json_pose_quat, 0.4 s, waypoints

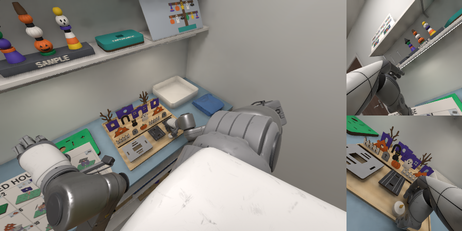R 375 -494 850, 0 1 -100, 95 -30 0, 34, tips 13 16 134, 17 85 135, 7 47 81, -11 43 72. L 492 -39 1201, 68 0 -74, -74 0 -68, 104, tips 9 10 133, 25 -112 135, 6 -113 135, -11 -113 131. Base. Head -58 47. Camera 95 -71 1569, 36 -58 -73, -85 -53 0
{"right": {"position": [0.375, -0.494, 0.850], "rotation": [0.003, -0.807, -0.591, -0.002], "gripper": 0.034, "thumb": [0.013, 0.016, 0.134], "index": [0.017, 0.085, 0.135], "middle": [0.007, 0.047, 0.081], "ring": [-0.011, 0.043, 0.072]}, "left": {"position": [0.492, -0.039, 1.201], "rotation": [0.256, -0.658, 0.660, -0.256], "gripper": 0.104, "thumb": [0.009, 0.010, 0.133], "index": [0.025, -0.112, 0.135], "middle": [0.006, -0.113, 0.135], "ring": [-0.011, -0.113, 0.131]}, "base": [0.000, 0.000, 0.000], "head": [-1.014, 0.821]}

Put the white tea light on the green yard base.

{"right": {"position": [0.375, -0.494, 0.833], "rotation": [-0.003, -0.806, -0.592, -0.003], "thumb": [0.013, 0.016, 0.135], "index": [0.017, 0.085, 0.136], "middle": [0.006, 0.047, 0.080]}, "base": [0.000, 0.000, 0.001], "head": [-1.005, 0.820]}
